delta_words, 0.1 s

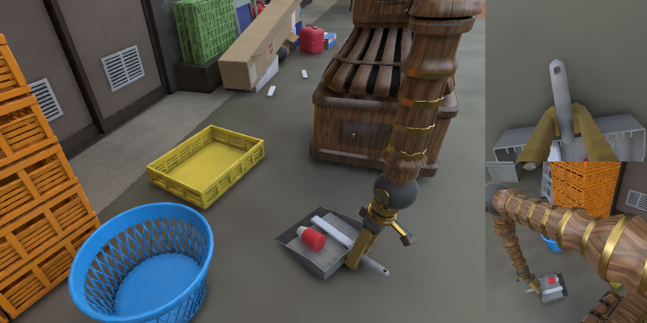R 287 795 576, -11 98 14, -79 0 -61, 17. Camera 824, -5 57 82, 100 8 0

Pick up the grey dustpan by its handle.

R right 1 up 4 near 1 tipaway 0 close 17
